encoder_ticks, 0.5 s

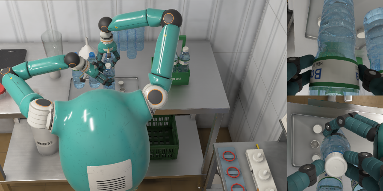R joints 149 56 -112 114 -45 70 157, 348 -78 236, 1 1 -100, -1 100 1, 24, tips 0 -22 145, 12 19 146, -12 20 146. L joints 81 48 -56 128 -102 57 108, 348 -75 150, 11 -71 -70, 99 17 -2, 52, tips 0 35 145, 12 -35 146, -12 -33 146. Torso joints 478. Base. Camera -1000 69 1384, 68 -17 -71, -21 -98 3
3741,2685,771,3341,1535,2849,3833,24,0,-22,145,12,19,146,-12,20,146,2968,2594,1408,3505,890,2697,3275,52,0,35,145,12,-35,146,-12,-33,146,478,0,0,2048

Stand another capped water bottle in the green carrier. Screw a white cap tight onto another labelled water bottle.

3647,2706,890,3343,1473,2911,3378,34,0,-26,145,12,26,146,-12,24,146,2968,2594,1407,3506,889,2697,3277,37,0,21,142,12,-23,144,-12,-23,145,478,0,0,2048
